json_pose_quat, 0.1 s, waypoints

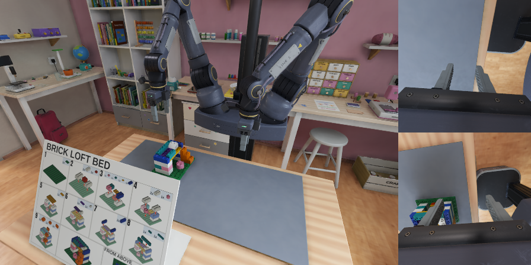R 321 -307 175, 0 0 -100, -100 3 0, 80. L 348 80 130, 0 0 -100, -100 2 0, 42. Base. Camera 993 162 557, -79 -33 -51, -39 92 0
{"right": {"position": [0.321, -0.307, 0.175], "rotation": [0.001, -0.697, 0.717, 0.002], "gripper": 0.080}, "left": {"position": [0.348, 0.080, 0.130], "rotation": [0.000, 0.701, -0.713, 0.000], "gripper": 0.042}, "base": [0.000, 0.000, 0.000]}

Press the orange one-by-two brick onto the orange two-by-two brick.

{"right": {"rotation": [-0.001, -0.700, 0.714, 0.000]}, "left": {"position": [0.348, 0.081, 0.130], "rotation": [-0.001, 0.701, -0.713, -0.008]}}
